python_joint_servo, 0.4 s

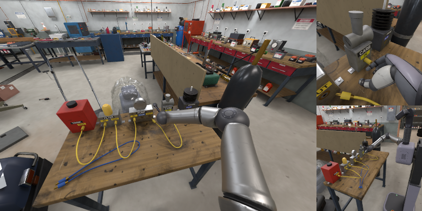R joints 107 35 50 92 50 61 -12, 642 -168 82, 61 29 -74, 27 -95 -14, 14, tips 12 21 104, 13 58 105, 5 37 62, -8 34 55. Torso joints 771. Base. Camera 134 -20 614, 75 -17 -64, -22 -98 0
arm.servo_j([1.868, 0.610, 0.871, 1.611, 0.865, 1.062, -0.204])
arm.gripper.move(0.014)
arm.move_thumb(0.012, 0.021, 0.104)
arm.move_index(0.013, 0.058, 0.105)
arm.move_middle(0.005, 0.037, 0.062)
arm.move_ring(-0.008, 0.034, 0.055)
torso.move(0.771)
base.move(0.000, 0.000, 0.000)

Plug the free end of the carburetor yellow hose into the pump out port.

arm.servo_j([1.803, 0.621, 0.812, 1.715, 0.460, 0.981, -0.049])
arm.move_thumb(0.012, 0.020, 0.105)
arm.move_index(0.013, 0.059, 0.105)
